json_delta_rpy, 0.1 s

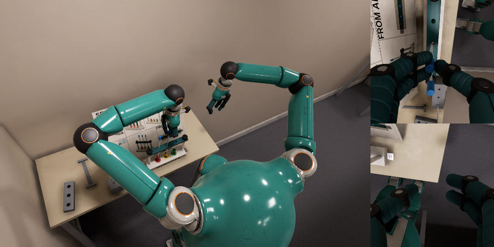R 420 -121 1096, 0 0 -100, 34 -94 0, 34, tips 0 -26 145, 12 25 147, -12 25 146. L 356 131 1096, 2 -3 -100, -99 -13 -2, 1, tips 0 10 145, 12 -8 146, -12 -8 146. Base. Camera -137 381 1888, 52 -33 -79, -37 -92 14

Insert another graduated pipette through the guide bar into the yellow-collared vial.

{"left": {"position": {"x": 0.2, "y": 0.1, "z": -0.6}, "grip": 0.00}}
